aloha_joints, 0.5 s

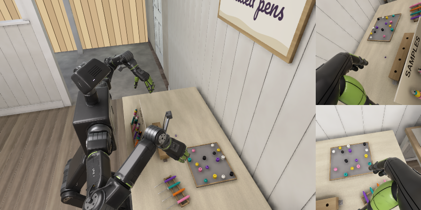R joints -4 95 33 126 -78 79 -96, 370 -288 293, -1 59 -81, 83 -45 -33, 96, tips 15 -12 123, 21 106 124, 4 106 125, -13 107 122, -28 104 102. L joints 90 80 -48 137 -71 83 -157, 300 224 298, 0 0 -100, -77 64 0, 96, tips 15 12 123, 21 -106 124, 4 -106 125, -13 -107 122, -28 -104 102. Torso joints 417. Base. Camera 205 -893 1035, 13 78 -62, 98 -20 -5
[1.579, 1.398, -0.838, 2.396, -1.242, 1.449, -2.743, 1.00, 0.015, 0.012, 0.123, 0.021, -0.106, 0.124, 0.004, -0.106, 0.125, -0.013, -0.107, 0.122, -0.028, -0.104, 0.102, -0.074, 1.662, 0.576, 2.203, -1.367, 1.376, -1.669, 1.00, 0.015, -0.012, 0.123, 0.021, 0.106, 0.124, 0.004, 0.106, 0.125, -0.013, 0.107, 0.122, -0.028, 0.104, 0.102, 0.417, 0.000, 0.000, 0.000]

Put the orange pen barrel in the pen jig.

[1.579, 1.398, -0.838, 2.395, -1.242, 1.449, -2.743, 1.00, 0.015, 0.012, 0.123, 0.021, -0.106, 0.124, 0.004, -0.106, 0.125, -0.013, -0.107, 0.122, -0.028, -0.104, 0.102, -0.099, 1.544, 0.508, 2.204, -1.302, 1.329, -1.020, 1.00, 0.015, -0.012, 0.123, 0.021, 0.106, 0.124, 0.004, 0.106, 0.125, -0.013, 0.107, 0.122, -0.028, 0.104, 0.102, 0.417, 0.000, 0.000, 0.000]
